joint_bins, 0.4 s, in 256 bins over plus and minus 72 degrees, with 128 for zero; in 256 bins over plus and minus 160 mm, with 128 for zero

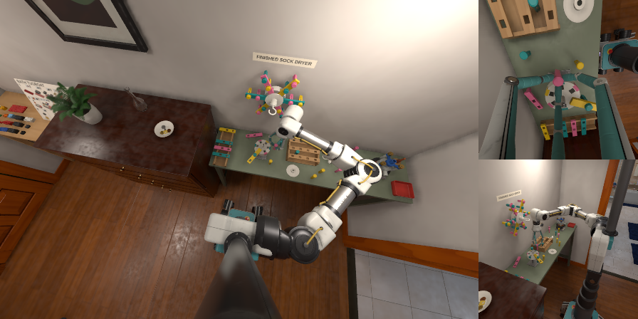R joints 90 42 -86 113 92 -91 -71, 542 -125 955, -3 5 -100, -78 62 6, 17, tips 0 -16 198, 13 8 199, -12 7 199. Torso joints 354. Base. Camera 63 4 1854, 35 8 -93, 21 -98 0

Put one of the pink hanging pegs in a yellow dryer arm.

133 115 131 140 136 120 102 3 128 128 128 128 128 128 128 128 128 128 128 128 128
